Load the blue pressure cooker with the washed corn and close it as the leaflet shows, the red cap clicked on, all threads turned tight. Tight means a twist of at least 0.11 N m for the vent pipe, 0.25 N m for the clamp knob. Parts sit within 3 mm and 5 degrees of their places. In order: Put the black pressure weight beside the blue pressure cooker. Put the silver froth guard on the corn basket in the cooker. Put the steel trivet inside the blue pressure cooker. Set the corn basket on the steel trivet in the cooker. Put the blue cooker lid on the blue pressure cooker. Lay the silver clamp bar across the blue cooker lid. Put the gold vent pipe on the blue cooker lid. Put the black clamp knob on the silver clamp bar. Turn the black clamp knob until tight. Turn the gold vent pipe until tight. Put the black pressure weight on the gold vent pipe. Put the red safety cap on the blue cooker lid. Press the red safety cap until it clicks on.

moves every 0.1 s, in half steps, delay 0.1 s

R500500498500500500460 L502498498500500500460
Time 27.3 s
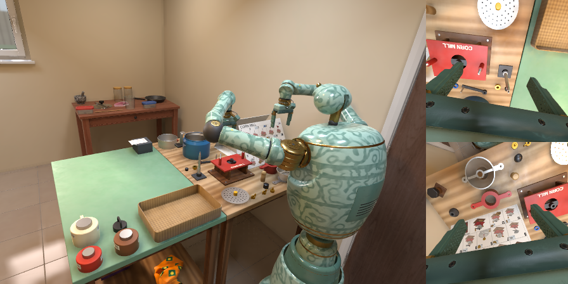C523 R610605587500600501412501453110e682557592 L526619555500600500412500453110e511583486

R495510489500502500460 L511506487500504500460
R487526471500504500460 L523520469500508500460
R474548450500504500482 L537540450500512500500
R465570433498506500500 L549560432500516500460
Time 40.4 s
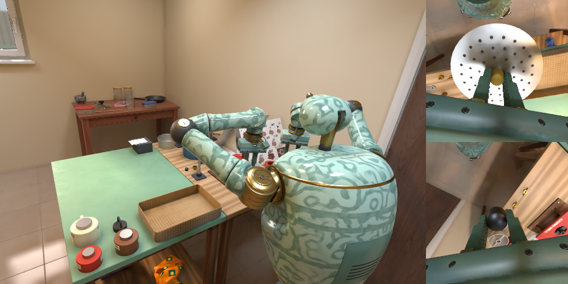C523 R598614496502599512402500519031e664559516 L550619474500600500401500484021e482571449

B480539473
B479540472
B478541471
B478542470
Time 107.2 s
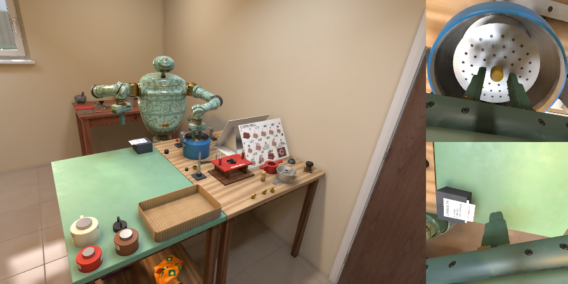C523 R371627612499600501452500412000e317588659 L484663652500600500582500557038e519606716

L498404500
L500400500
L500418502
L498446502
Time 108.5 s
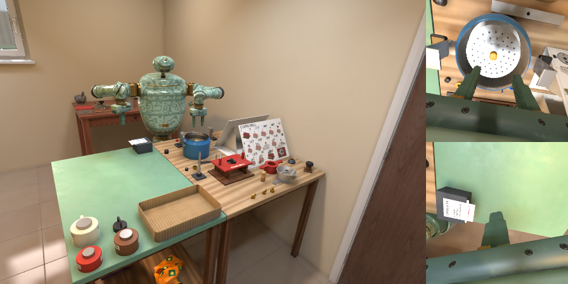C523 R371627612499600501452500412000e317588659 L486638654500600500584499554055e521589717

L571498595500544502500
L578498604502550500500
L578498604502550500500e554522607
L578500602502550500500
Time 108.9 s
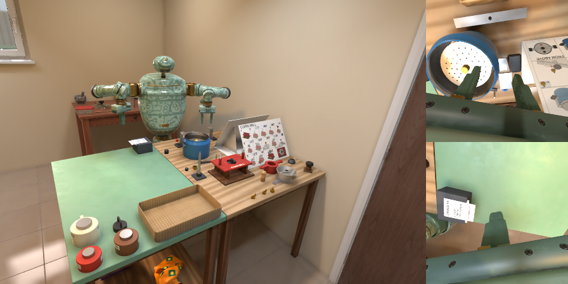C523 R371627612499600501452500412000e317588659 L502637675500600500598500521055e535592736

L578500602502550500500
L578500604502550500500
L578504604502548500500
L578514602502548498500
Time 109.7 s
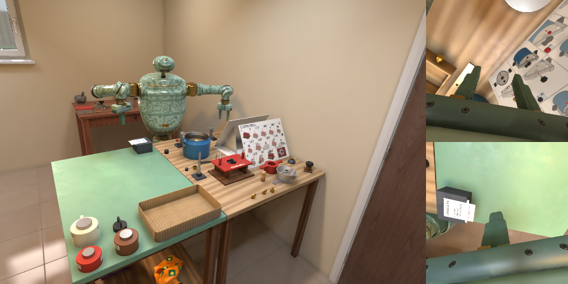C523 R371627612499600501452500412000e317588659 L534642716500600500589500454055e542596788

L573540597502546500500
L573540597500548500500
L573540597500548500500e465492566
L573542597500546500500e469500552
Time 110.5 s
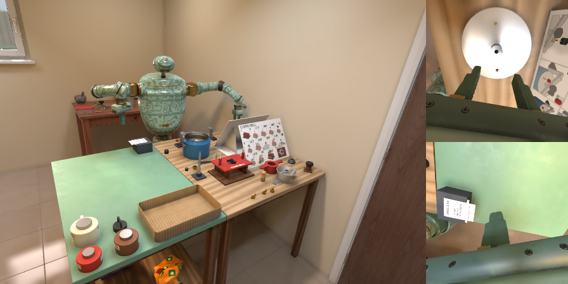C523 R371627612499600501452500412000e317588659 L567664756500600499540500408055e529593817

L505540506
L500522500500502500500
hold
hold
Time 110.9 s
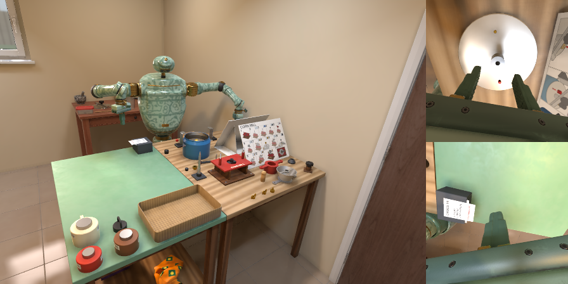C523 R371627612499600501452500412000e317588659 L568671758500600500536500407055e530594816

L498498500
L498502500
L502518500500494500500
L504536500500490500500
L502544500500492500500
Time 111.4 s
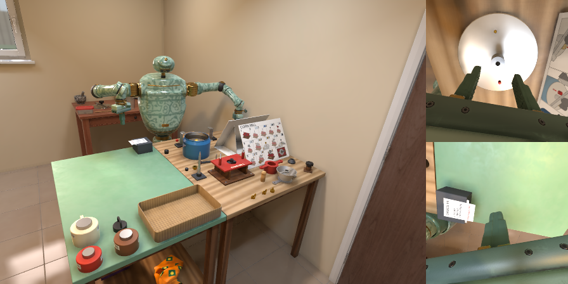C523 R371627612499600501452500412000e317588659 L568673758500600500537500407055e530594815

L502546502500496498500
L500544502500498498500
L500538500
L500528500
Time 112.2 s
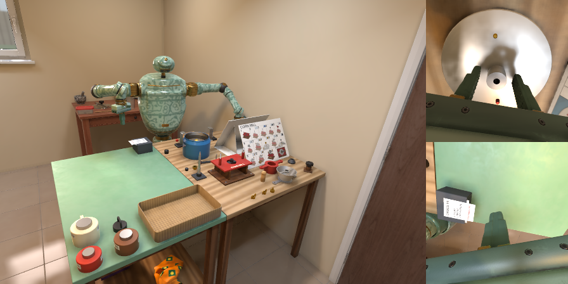C523 R371627612499600501452500412000e317588659 L569688758500600500541500409055e534596810

L498498500500500500460
L498498500500500500460
L500500500500500500460
L500500500
hold
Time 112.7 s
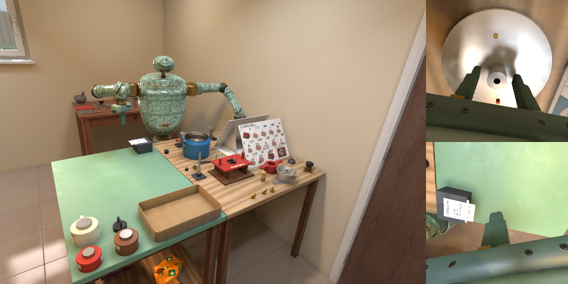C523 R371627612499600501452500412000e317588659 L569688758500600500541500409055e534595810

L500498500500500500471
hold
hold
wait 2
L498478502
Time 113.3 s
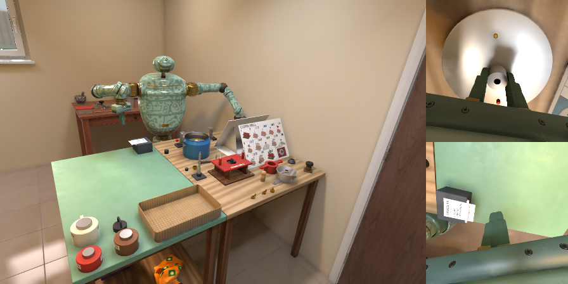C523 R371627612499600501452500412000e317588659 L569688758500600500541500409029e534596810

L498456500e490500517
L500430500e483498528
L498410498
L493404493498504500500
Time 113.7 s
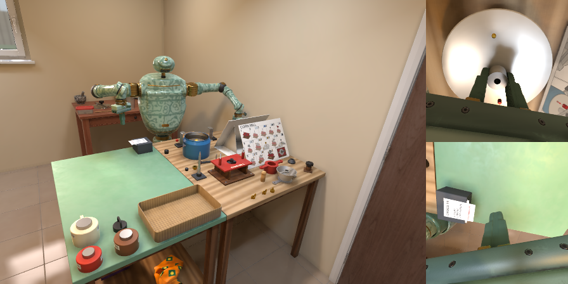C523 R371627612499600501452500412000e317588659 L569677758500600500541500409028e531595813

L486410483500508500500
L472422465500516500500
L456432446500524500500
L440440430500532500500
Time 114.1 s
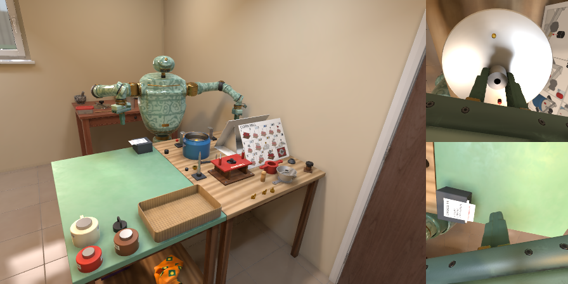C523 R371627612499600501452500412000e317588659 L564659752500600500533500406028e529592816

L431446419500538502500e524508463
L426450414500540502500e529510453
L426450414498542500500e532510440
L426450414498542500500
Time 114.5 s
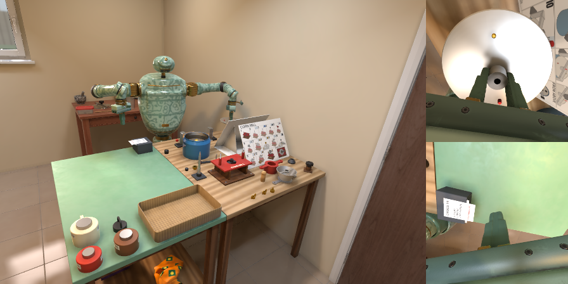C523 R371627612499600501452500412000e317588659 L549648735500600500505500400028e534593808

L426450414498540500500
L426454414500540502500
L424458412500540502500
L424464412498540500500
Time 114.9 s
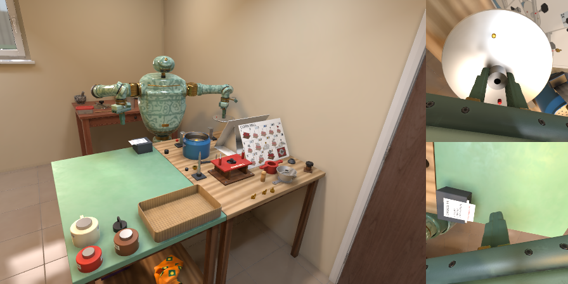C523 R371627612499600501452500412000e317588659 L533638717500600500474500404028e541595791

L424472412498542500500
L422482412500544500500e499494383
L422490410500542500500
L422494408498542500500
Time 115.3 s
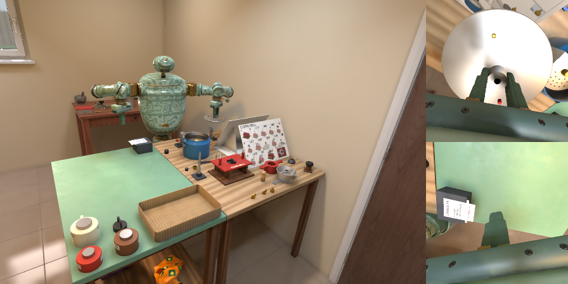C523 R371627612499600501452500412000e317588659 L515633697500600501444501417028e543596765

L422498408498544500500
L422498410498544500500
L422498410498542500500
L422498408498542500500
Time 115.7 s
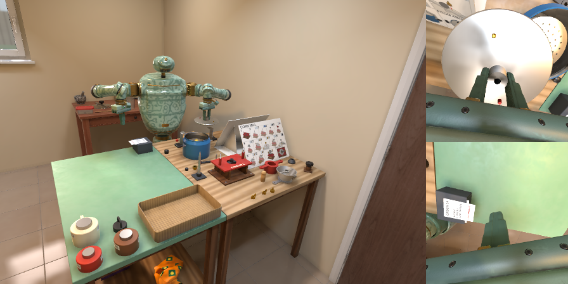C523 R371627612499600501452500412000e317588659 L498633677500600500420500440028e536597739

L426500414500540500500
L442512434500532500500
L463522458498520500500
L484518484
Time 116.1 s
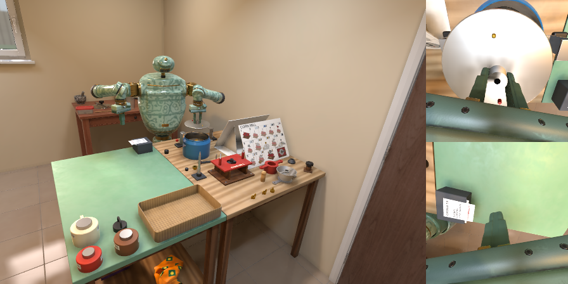C523 R371627612499600501452500412000e317588659 L483635660500600501407501464028e523599719

L498504498498502500500
hold
hold
hold
hold
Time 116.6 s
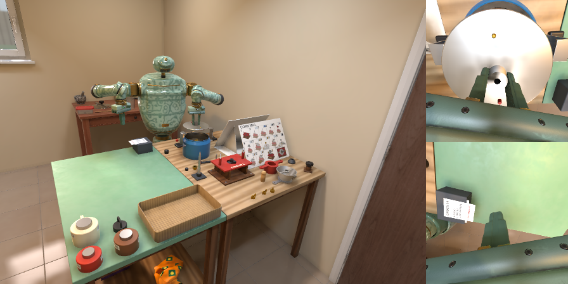C523 R371627612499600501452500412000e317588659 L482637659500600500406500466028e521601717

L502498502
hold
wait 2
L505496489500502500500
L510500479498506500500
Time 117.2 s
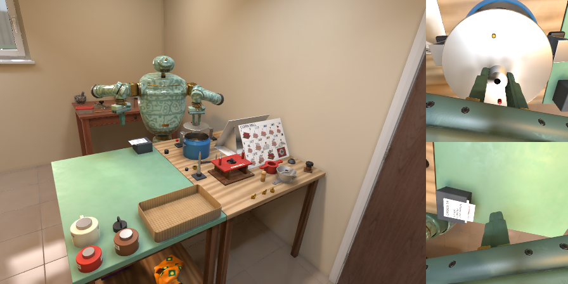C523 R371627612499600501452500412000e317588659 L482637659500600500406500466028e521601717

L509508475498506498500
L509516475498506498500
L506530483e489536495
L502544496
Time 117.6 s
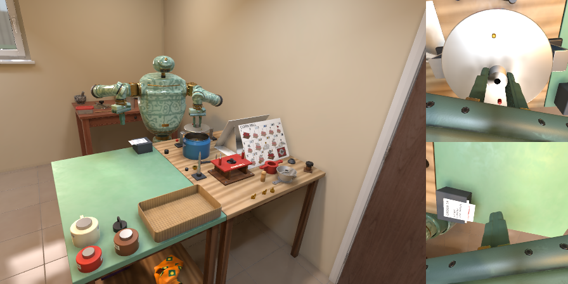C523 R371627612499600501452500412000e317588659 L484639653501600499405500470028e519604715

L500550502
L500546502
L498534502
L498522502
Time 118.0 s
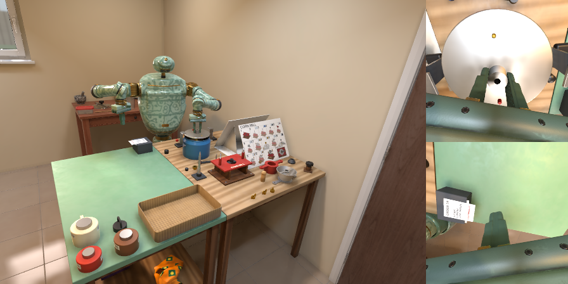C523 R371627612499600501452500412000e317588659 L485650653500600499404500471028e517613716

L500512502
L500504502
L500502502
hold
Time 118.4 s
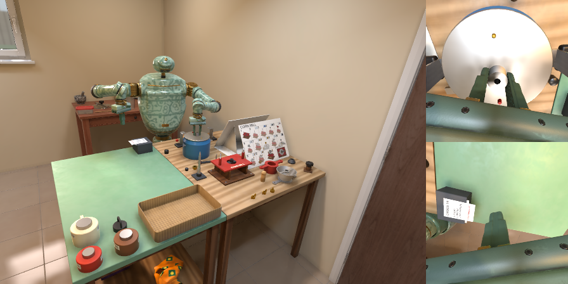C523 R371627612499600501452500412000e317588659 L485654653500600498404499471028e517616716

hold
L500498502
L500498502500500498520
hold
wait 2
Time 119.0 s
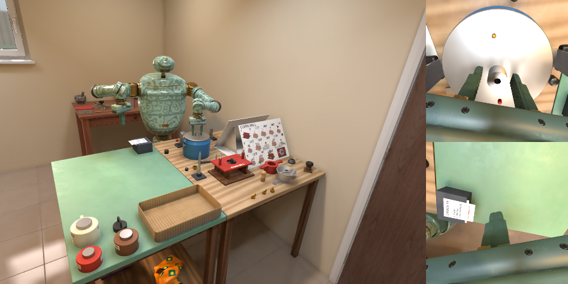C523 R371627612499600501452500412000e317588659 L485654653500600498404500471048e517616716

L500496500
L500488500
L498476502
L498458502
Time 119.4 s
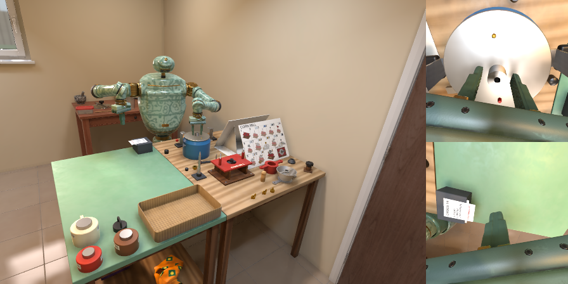C523 R371627612499600501452500412000e317588659 L485652653501600498404500471048e517615716

L500442500
L500438500
L500444502
L500468502
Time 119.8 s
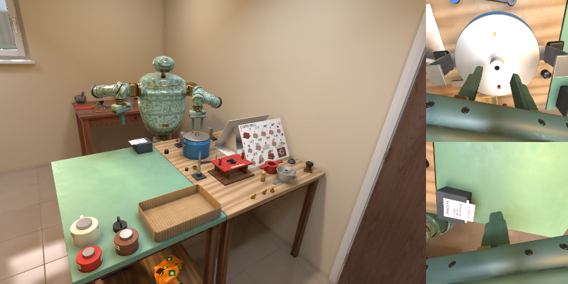C523 R371627612499600501452500412000e317588659 L484640653501600498404500471048e518607715

hold
hold
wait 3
L498498500
hold
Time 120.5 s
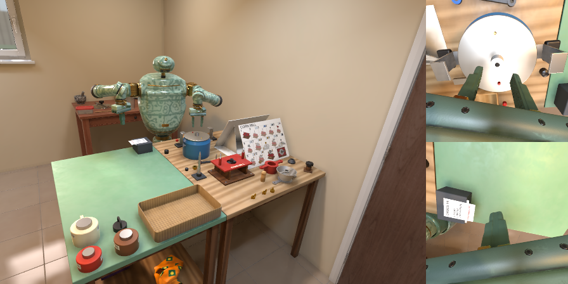C523 R371627612499600501452500412000e317588659 L484638653501600499404500471048e518604715

hold
hold
L506500515500486500497
L512498533500468500500
L518498550500450502500
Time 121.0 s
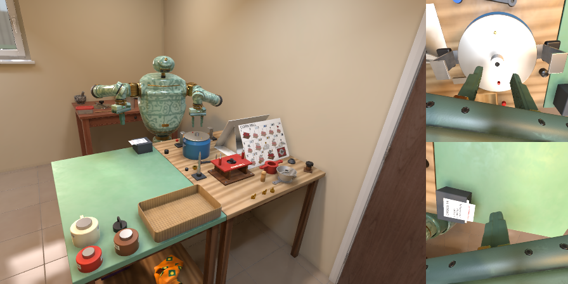C523 R371627612499600501452500412000e317588659 L485638654501600499406500467045e519603715

L523498562500436502500
L526498570500428502500e547482557
L526500572502426502500
L526508570502426502500
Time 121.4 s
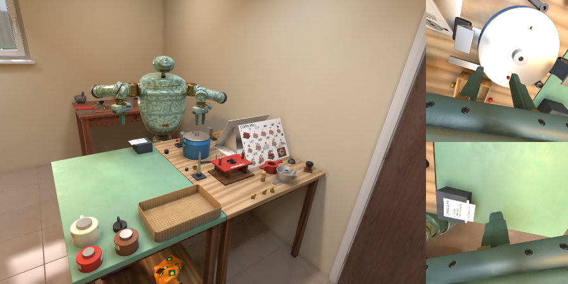C523 R371627612499600501452500412000e317588659 L490637666501600498430499429045e529599726

L526516570500426500500
L526530572500426500500
L524544570502426502500
L526554570502426502500
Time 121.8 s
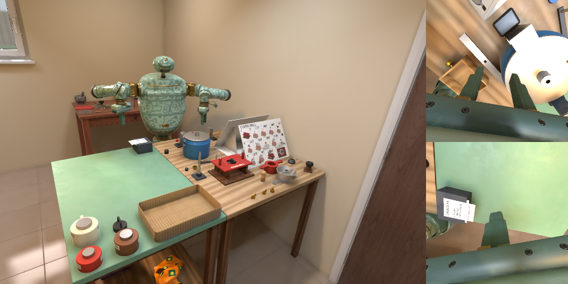C523 R371627612500600501452500412000e317588659 L496642681501600499479499402045e537597741

L526560570500428500500
L524562568500430500500
L523564564500434502500
L517568548502450500500
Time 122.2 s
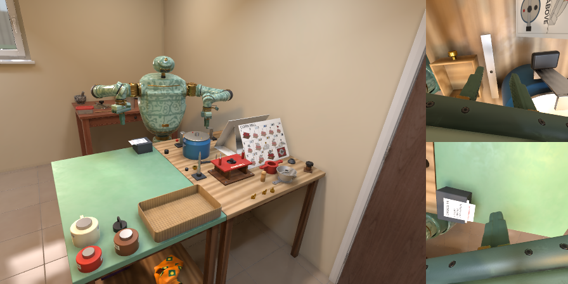C523 R371627612499600501452500412000e317588659 L501655696500600499534499406045e542600757

L511568531502468500500
L505556513500486500500
L500538504
L498518500500500500500
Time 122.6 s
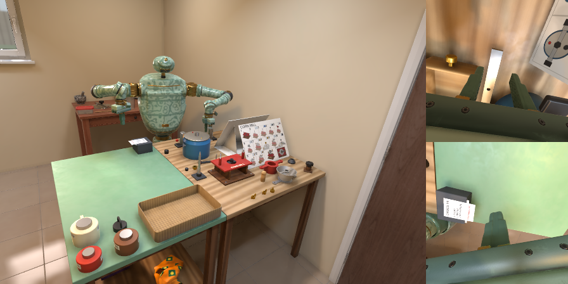C523 R371627612499600501452500412000e317588659 L504668703500600500558500419045e543605765

L500504500
hold
hold
L498514502
